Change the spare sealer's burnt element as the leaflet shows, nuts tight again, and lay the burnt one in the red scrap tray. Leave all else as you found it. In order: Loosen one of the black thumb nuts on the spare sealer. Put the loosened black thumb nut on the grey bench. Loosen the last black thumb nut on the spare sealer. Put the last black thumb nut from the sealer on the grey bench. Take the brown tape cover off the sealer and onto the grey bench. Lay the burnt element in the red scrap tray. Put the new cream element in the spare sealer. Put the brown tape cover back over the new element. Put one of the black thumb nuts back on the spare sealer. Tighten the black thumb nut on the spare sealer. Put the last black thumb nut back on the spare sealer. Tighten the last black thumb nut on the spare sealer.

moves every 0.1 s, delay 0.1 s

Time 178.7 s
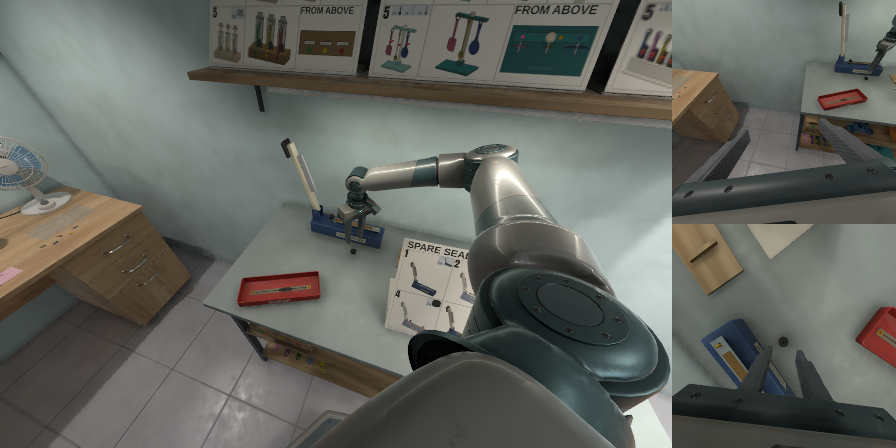C543 R523666400499600499418499442044e594567365 L357600270508563577600491497128e371602148 E464543

R501526498501462500500
R500515498501478500500
R501507499
hold
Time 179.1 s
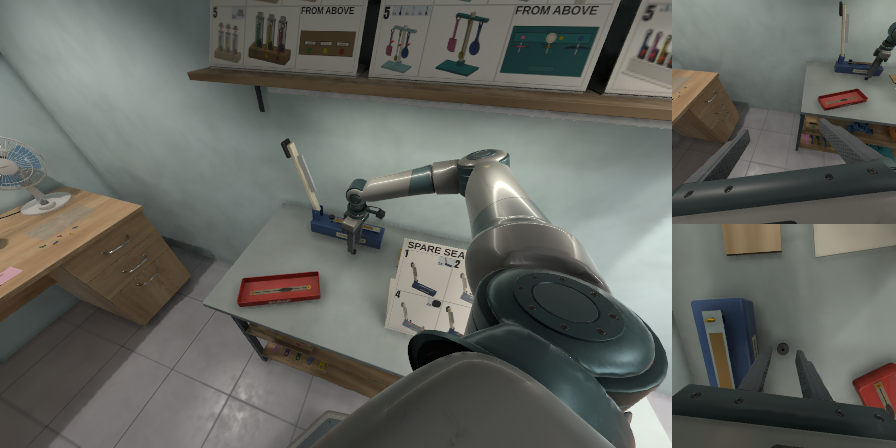C543 R523675399500600500448500414044e592570365 L357600270508563577600491497128e371602148 E464543

R501500500500499500500
hold
hold
hold
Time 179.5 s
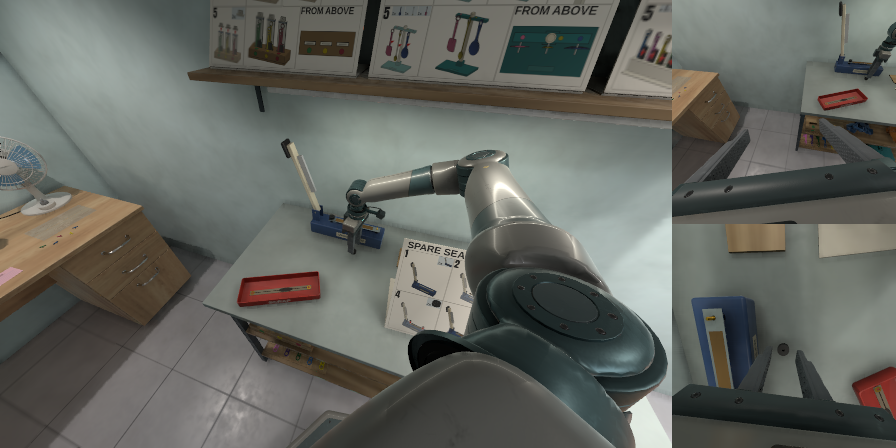C543 R523675399500600500450500413044e592570365 L357600270508563577600491497128e371602148 E464543

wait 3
R501508500
R501516500
R501521500
R500519500
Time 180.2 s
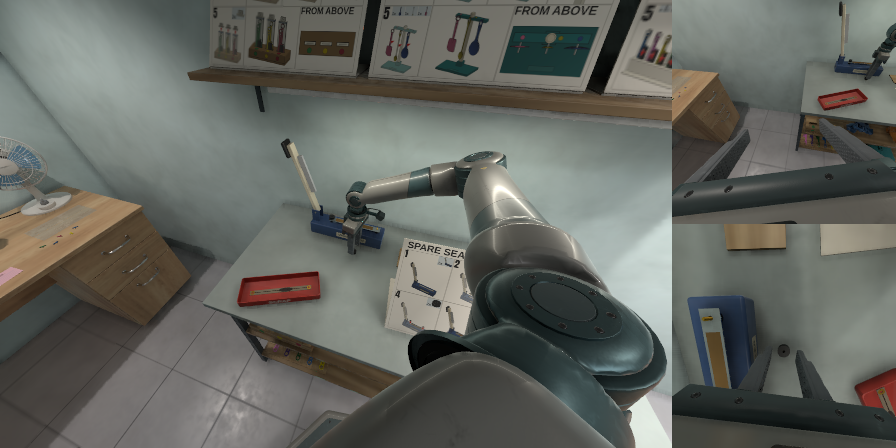C543 R523678400500600500450500413044e591571365 L357600270508563577600491497128e371602148 E464543

R500512500
hold
hold
hold
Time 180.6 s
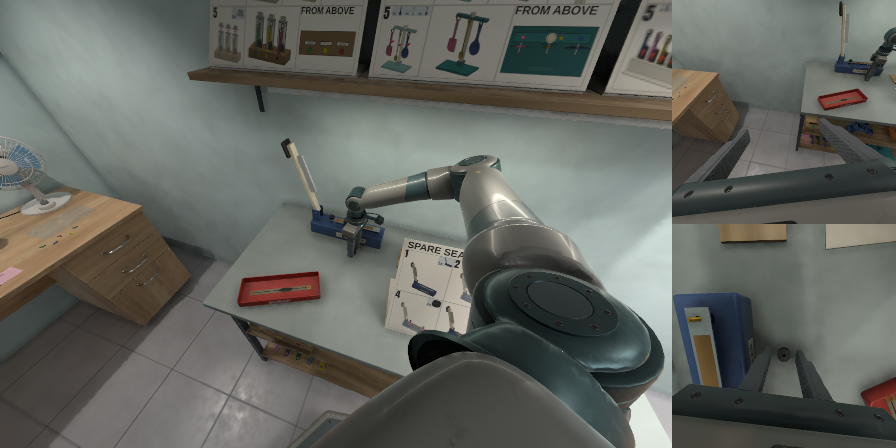C543 R523682400500600500450500413044e590574365 L357600270508563577600491497128e371602148 E464543

hold
R500499499500499500460
R500499499500499500460
R500499499500500500460
R501499500501500500490
R501499500501500500490
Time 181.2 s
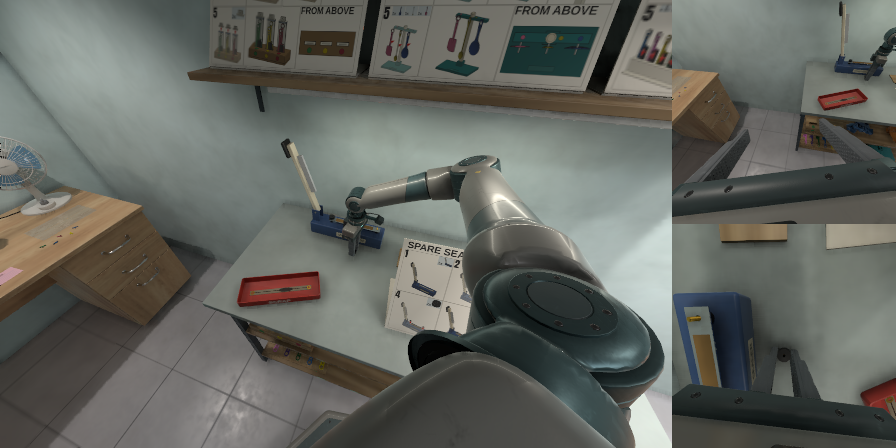C543 R523682399500600500451500413024e590574365 L357600270508563577600491497128e371602148 E464543

R501499499500500500490
R501499499500500500500
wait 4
R500490499500493500500
R500480499500485500500
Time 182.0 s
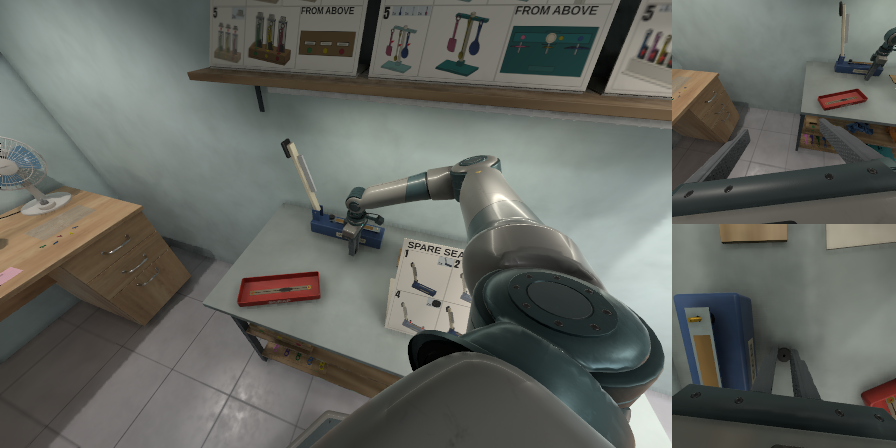C543 R523682400500600500451500413024e590574365 L357600270508563577600491497128e371602148 E464543

R500469500500469500500e504485501
R501464499500455500500e507482500
R501461499500445500500e507480500
R502460500500440500500e508481499
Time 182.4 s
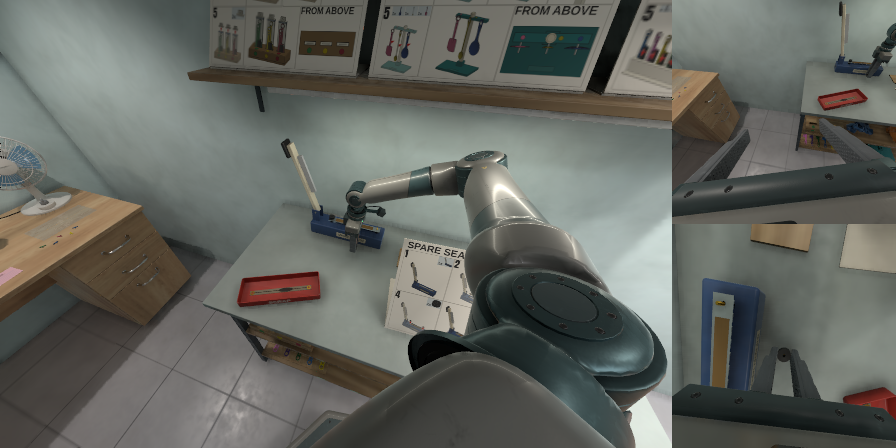C543 R523675400500600500476500403024e592570365 L357600270508563577600491497128e371602148 E464543

R505461501500439500500e509484498
R509463504500439499500e510484497
R517468507500439499500e513487495
R523473511500438500500e513488495
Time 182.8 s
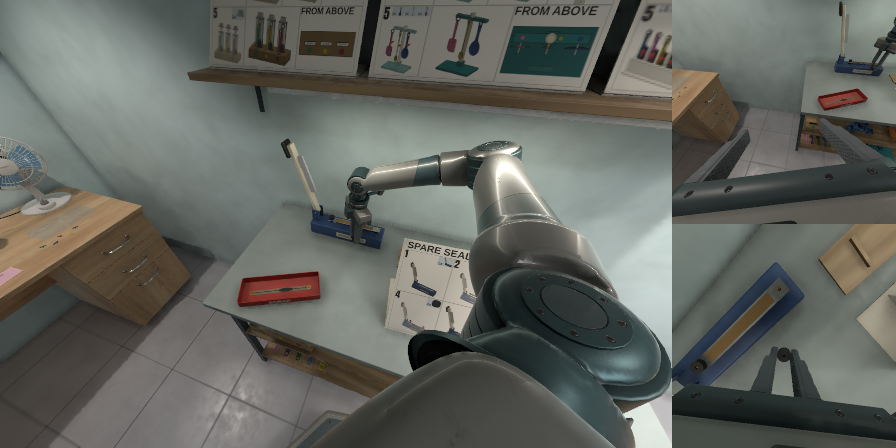C543 R524664400500600500533500406024e596564364 L357600270508563577600491497128e371602148 E464543

R529482513499438500500
R533489515500438500500
R535495516500439500500
R536498517500439500500
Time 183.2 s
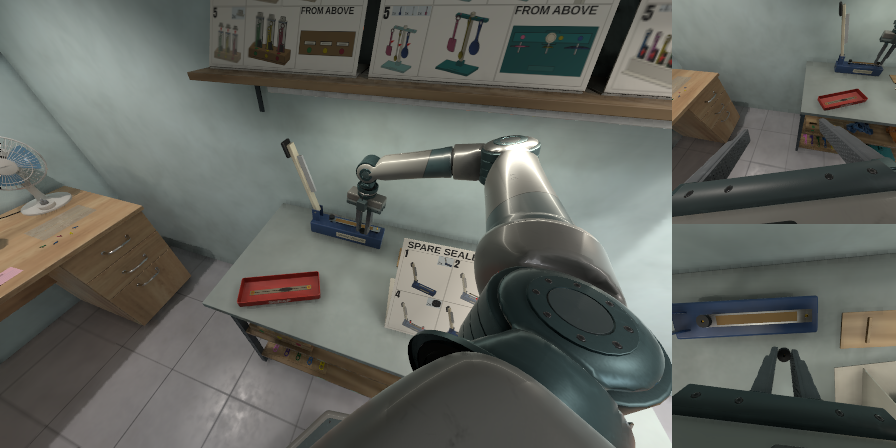C543 R532655404500600500590500456024e601561362 L357600270508563577600491497128e371601148 E464543

R535499517500440500500
R534500516501442500500e511497494
R528500512501452500500
R521500509501464500500
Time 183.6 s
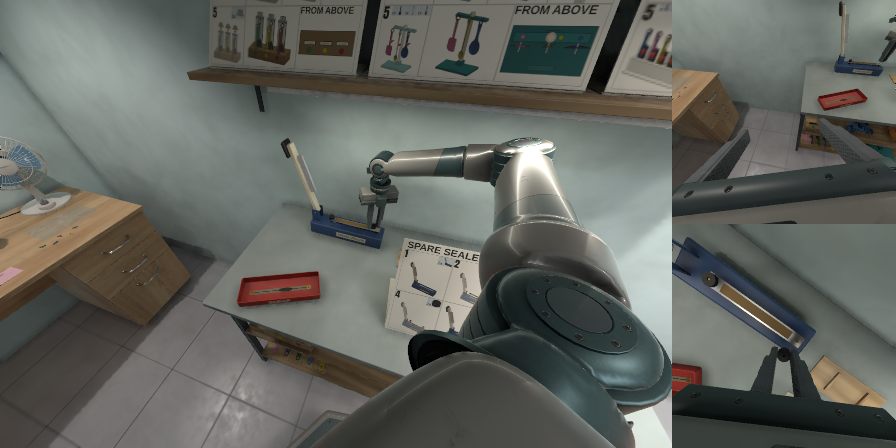C543 R543655410500600499598500521024e606561359 L357600270508563577600491497128e371601148 E464543

R512499505500479500500
R506499502500489500500
hold
hold
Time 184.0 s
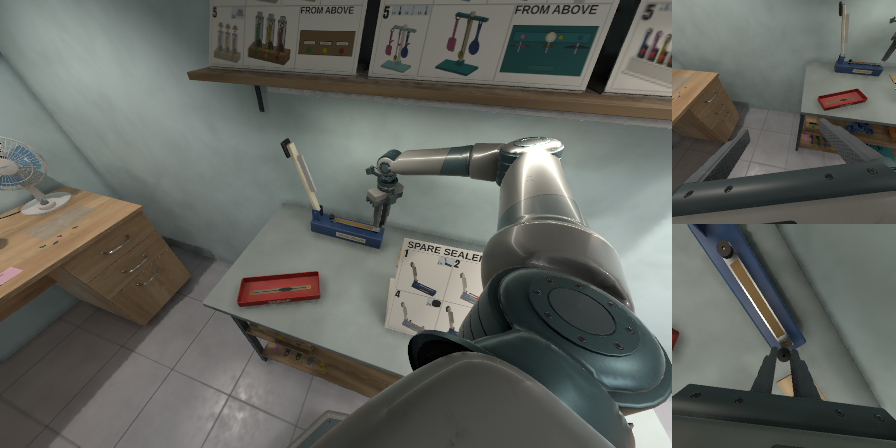C543 R549655412500600500586500551024e608560358 L357600270508563577600491497128e370601148 E464543

hold
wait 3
R499499499
hold
hold
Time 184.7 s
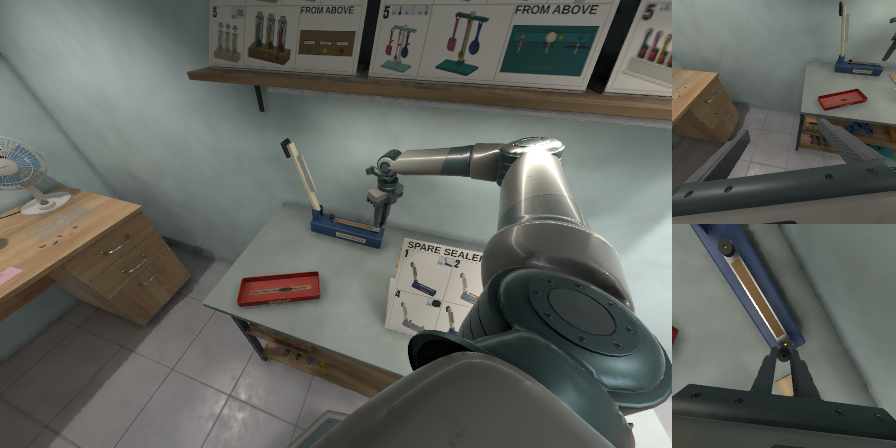C543 R549655412500600500586500552024e608560358 L357600270508563577600491497128e371601148 E464543

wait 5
R499502503
R498505507
R497508508
R498509506
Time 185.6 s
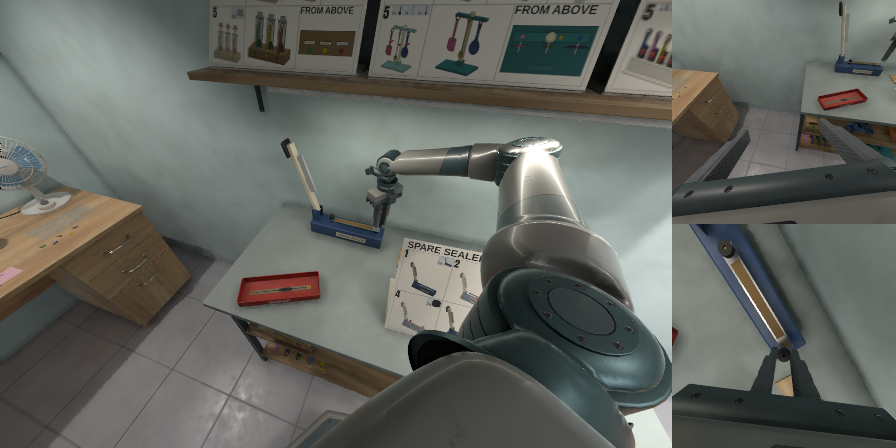C543 R548656413500600500586500552024e607560358 L357600270508563577600491497128e370601148 E464543

R499507503
R500503500501500500500
hold
R501499499
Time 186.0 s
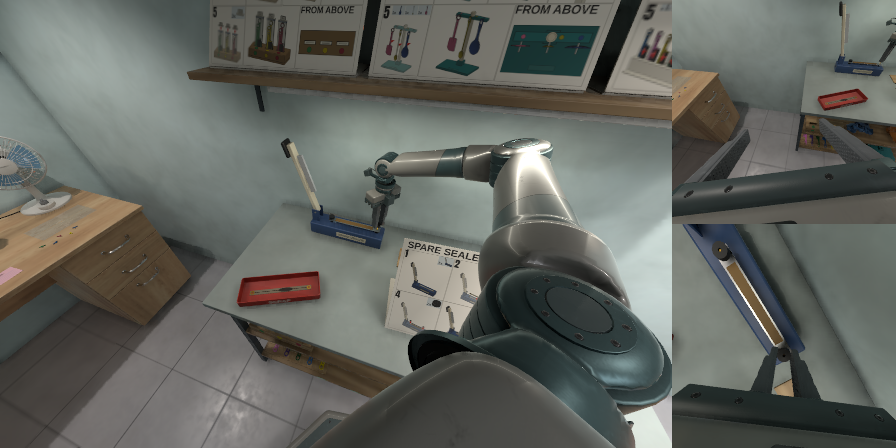C543 R548659415500600500586500552024e605561359 L357600270508563577600491497128e371601148 E464543

hold
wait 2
R500500499
R500501499
R499503499
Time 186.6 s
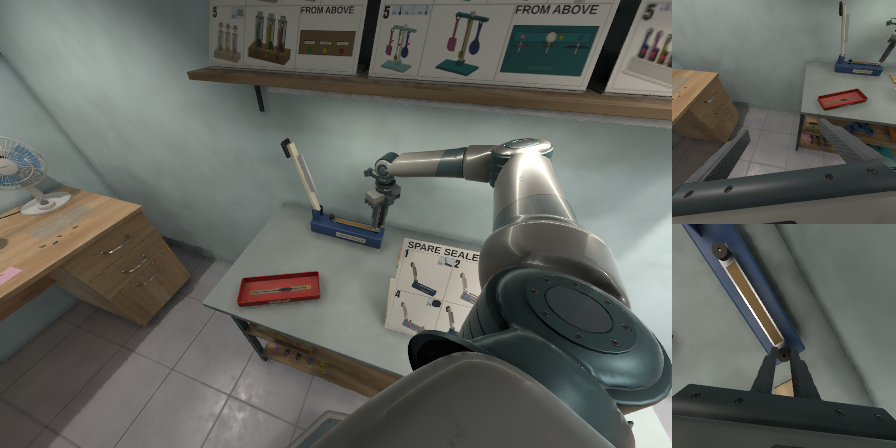C543 R548659415500600500586500552024e605561359 L357600270508563577600491497128e371601148 E464543

R500505499499499500500
R500507499
R500508499
R500506499500500500500
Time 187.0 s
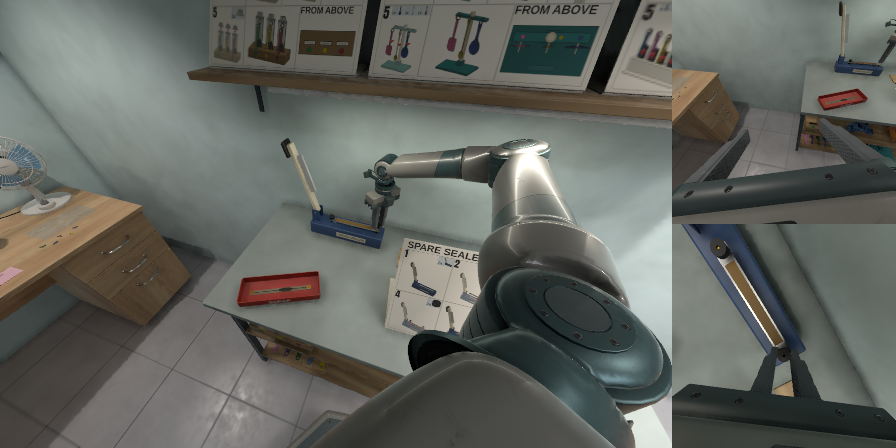C543 R547660415500600500585500552024e604562360 L357600270508563577600491497128e371601148 E464543

hold
hold
hold
R500500499501523500500
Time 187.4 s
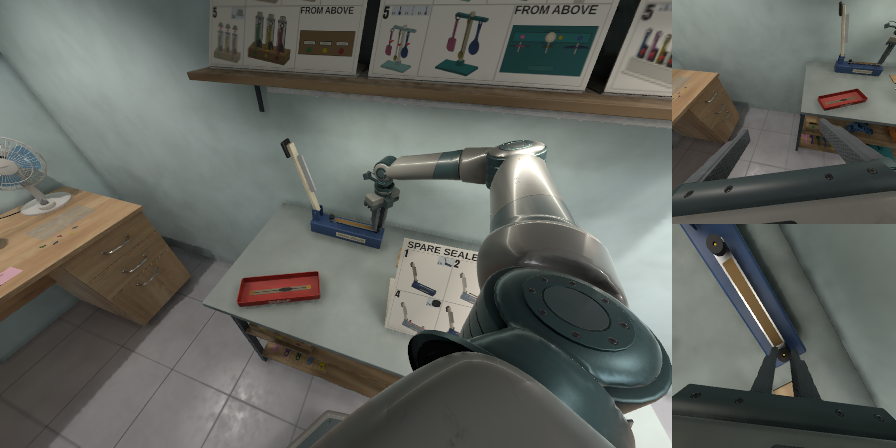C543 R547662415501600500585500552024e604563360 L357600270508563577600491497128e371601148 E464543

R500500500501546500500
R500500500501566500500e498499501
R500500500501573500500
R500499500501575500500
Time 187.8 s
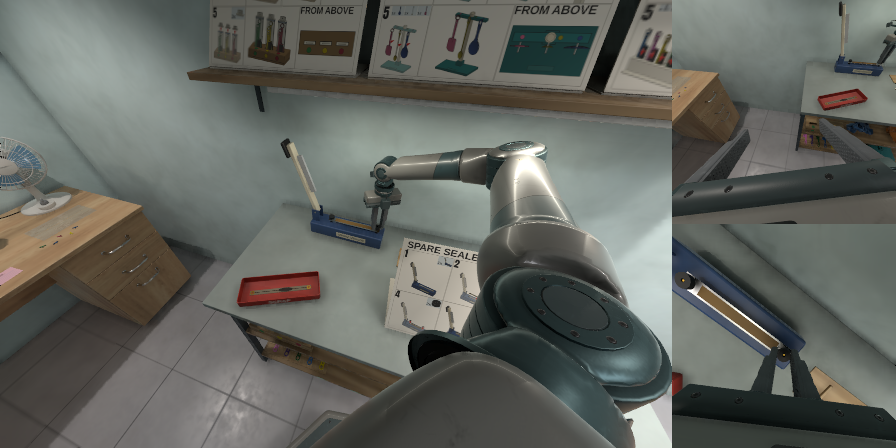C543 R547662415500600500600500507024e604563360 L357600270508563577600491497128e370602148 E464543

R500499500500575500500
R500499500500575500500e497500502
R500499500500576500500
R500499500501576499500
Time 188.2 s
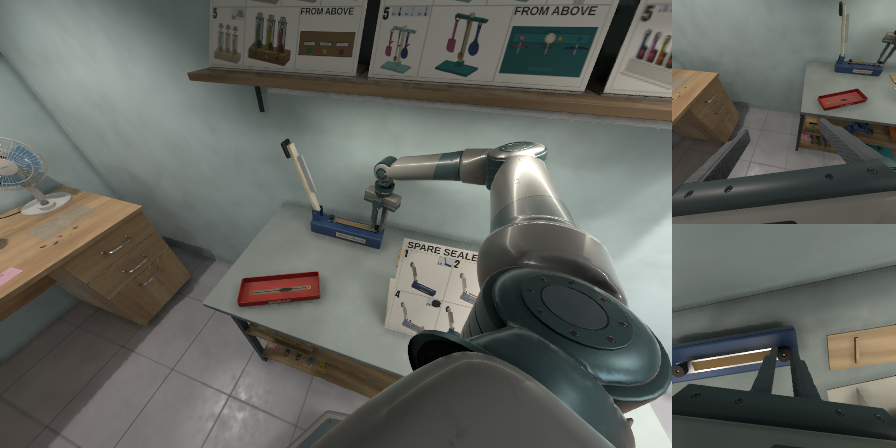C543 R547662415500600500579500439024e604563360 L357600270508563577600491497128e371602148 E464543

R500499500501575499500
R500499500500575500500e497500502
R500499500500575500500
R500499500501575500500
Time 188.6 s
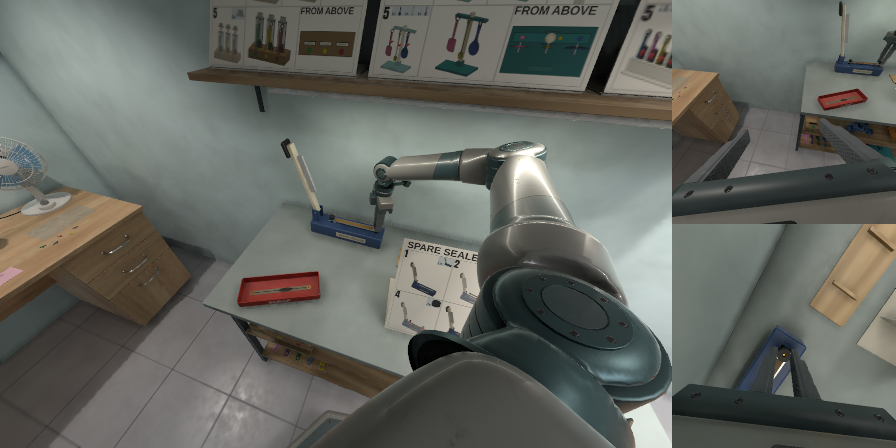C543 R548662415500600500497500400024e604563360 L357600270508563577600491497128e371602148 E464543

R500499500501575500500
R500499500501575500500e497499502
R500499500501575500500
R500499500501575500500
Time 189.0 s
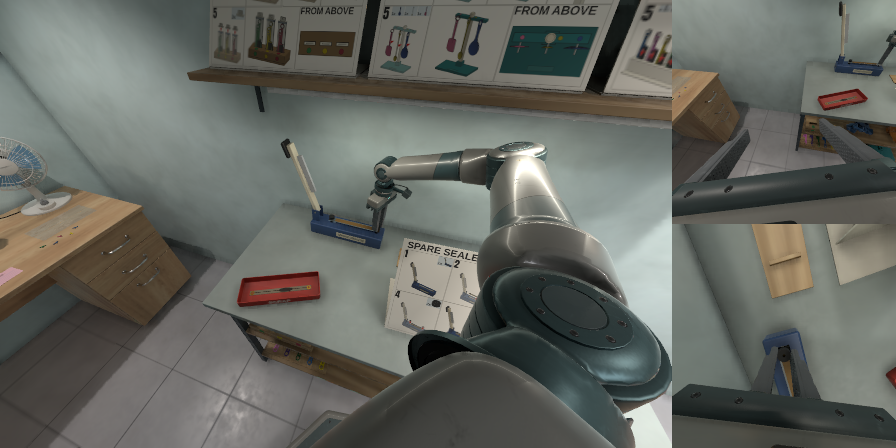C543 R547662415500600499424500435024e604563360 L357600270508563577600491497128e371602148 E464543

R500499500501575500500
R500499500501575499500e498500501
R500499500500575499500
R500499500500575499500
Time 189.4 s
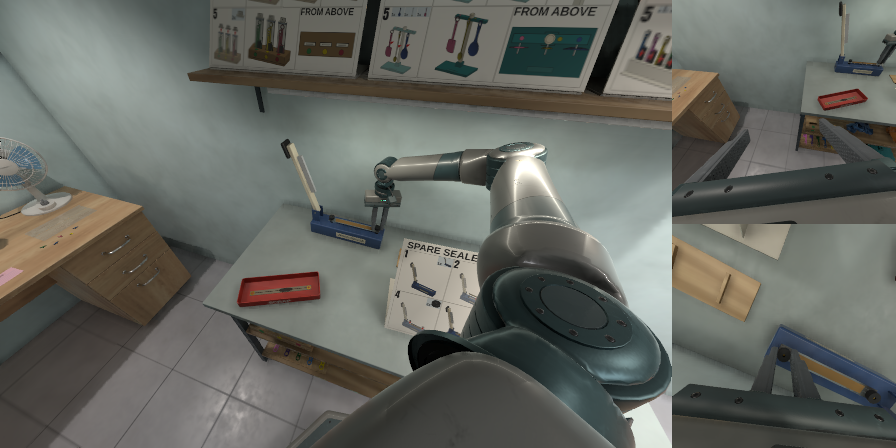C543 R547663415500600500401500512024e604563360 L357600270508563577600491497128e371602148 E464543

R500499500500575499500
R500499500500575499500e498499501
R501499500501574500500
R501499500501568500500
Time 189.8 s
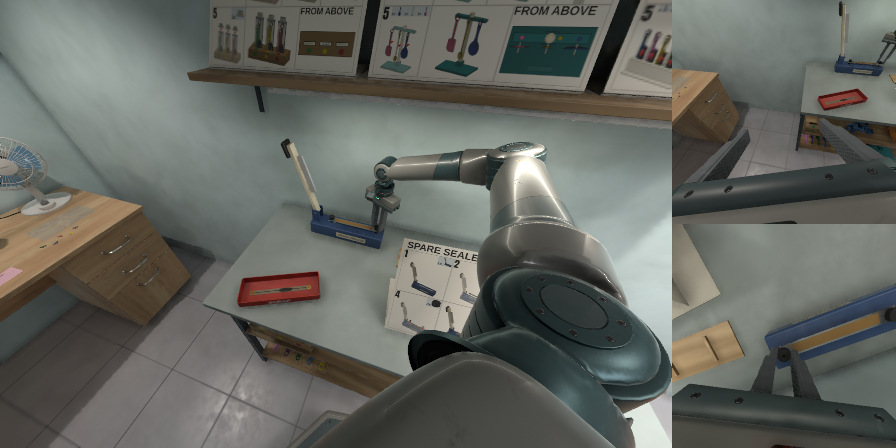C543 R547662415500600500434500575024e604563360 L357600270508563577600491497128e371602148 E464543

R501499500500558500500
R500499500500539500500
hold
hold
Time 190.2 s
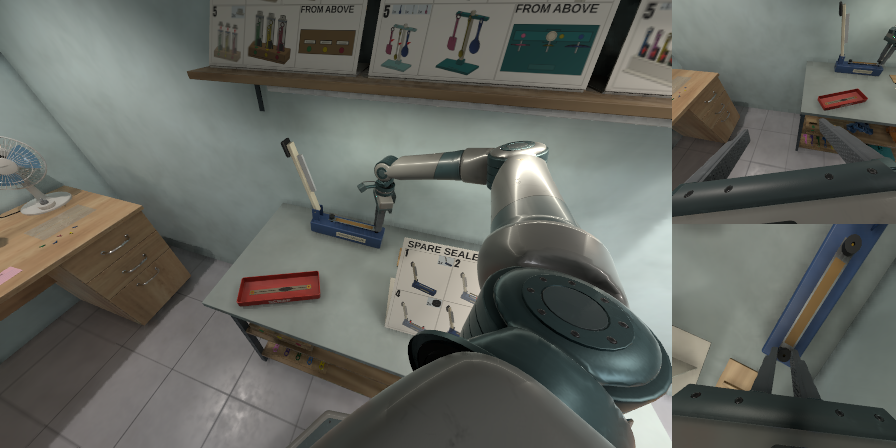C543 R548662415500600500499500600024e604563360 L357599270508563577600491497128e370601148 E464543

hold
hold
hold
R500499500500500500515
R501499500500500500508
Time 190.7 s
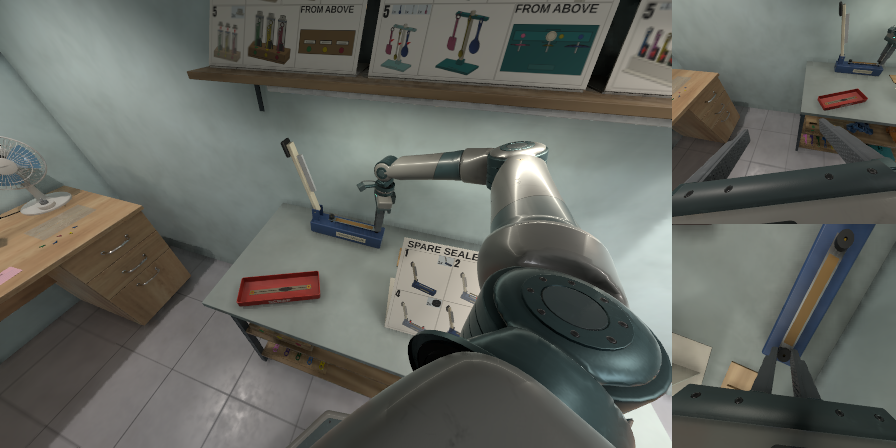C543 R547662415500600500503500600024e604563360 L357599270508563577600491497128e370601148 E464543

R501499499500497500500
R501499499500479500500e498497501
R501499499500456500500
R500498499500437500500
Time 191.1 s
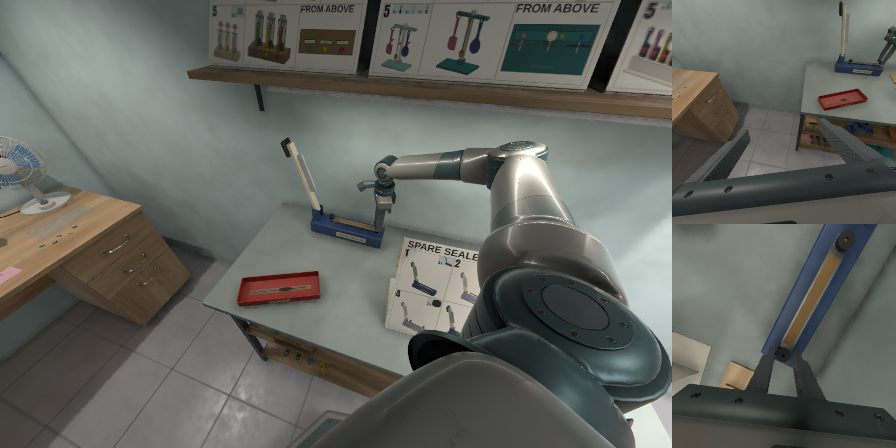C543 R548662415500600500498500600032e604563360 L357599270508563577600491497128e370601148 E464543

R500499499500429500500
R500499499500426500500e499499500
R501499499500425500500
R501499499500425500500
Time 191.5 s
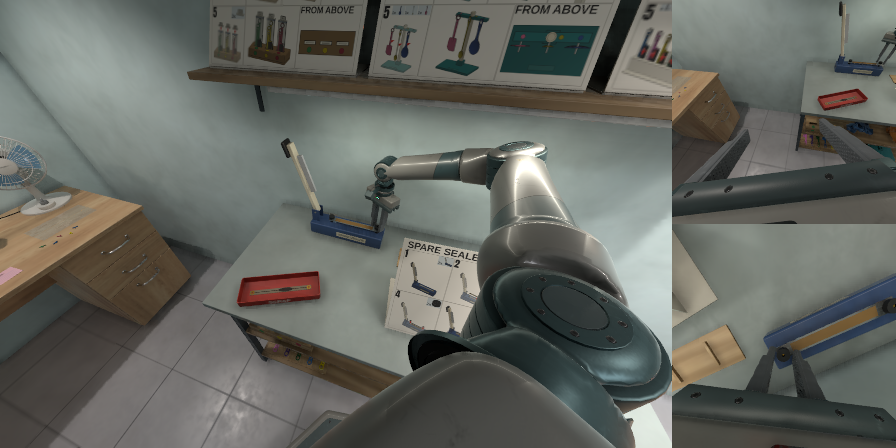C543 R547662415500600500440500580032e604563360 L357600270508563577600491497128e371601148 E464543

R501499499500425500500
R500499499500425500500e497499502
R500499499500425500500
R500499499500425500500
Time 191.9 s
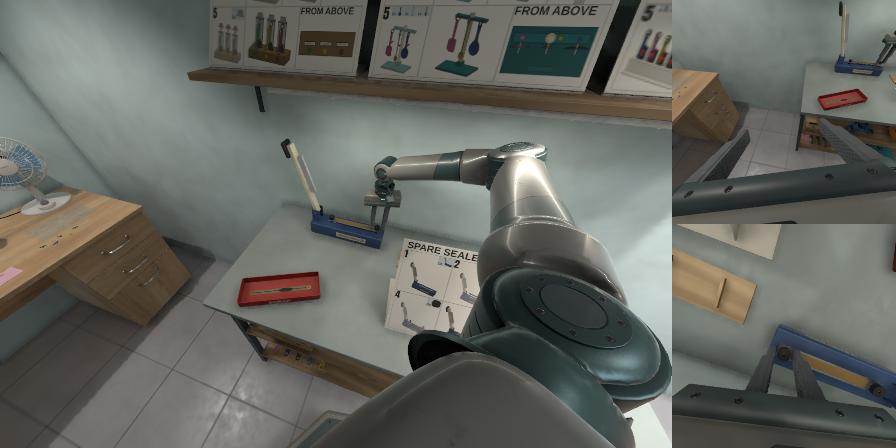C543 R548662415500600500400500499032e604563360 L357600270508563577600491497128e371602148 E464543

R500498499500425500500
R501499499500425500500e497499502
R501499499500425500500
R500499499500425500500
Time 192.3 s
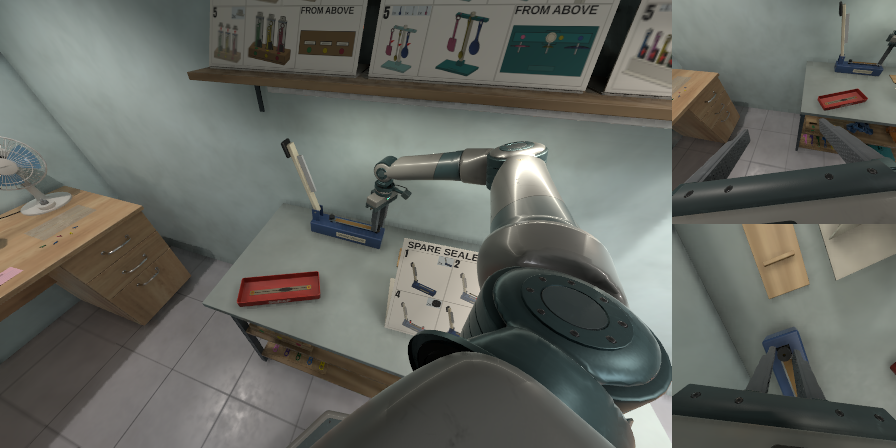C543 R548662415500600500434500425032e604563360 L357600270508563577600491497128e371601148 E464543

R501499499500425500500
R501499499500425500500e497500502
R501499499500426500500
R500498499500426500500
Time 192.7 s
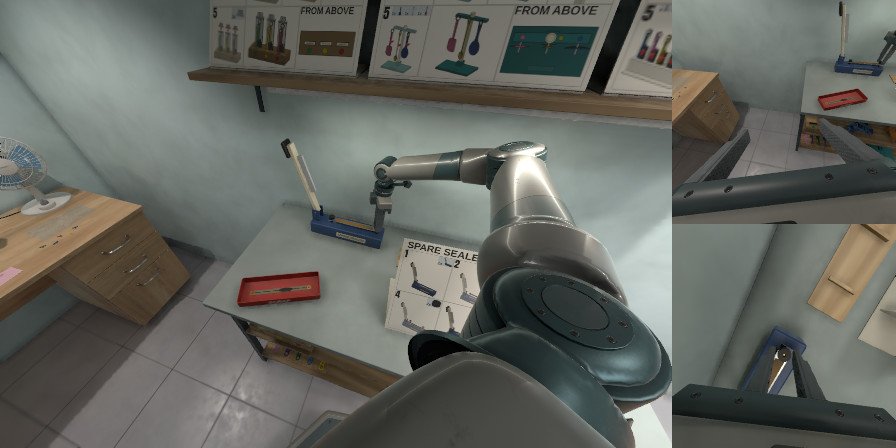C543 R548662415500600500511500401032e604563360 L357600270508563577600491497128e371602148 E464543

R500499499500425500500
R500499499500425500500e497500502
R500499500500425500500
R500499500500425500500
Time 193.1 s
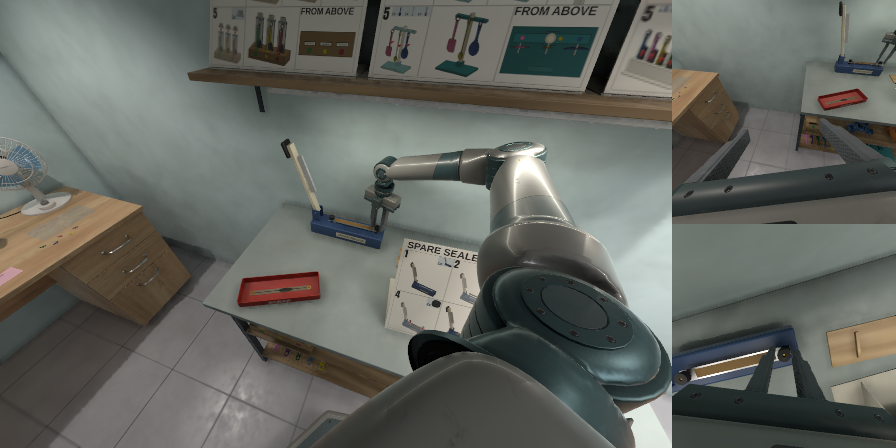C543 R548662415501600500581499441032e604563360 L357600270508563577600491497128e371602148 E464543

R501499499500426500500
R501499499500432500500e497499502
R501499499499441501500
R500498499499459501500
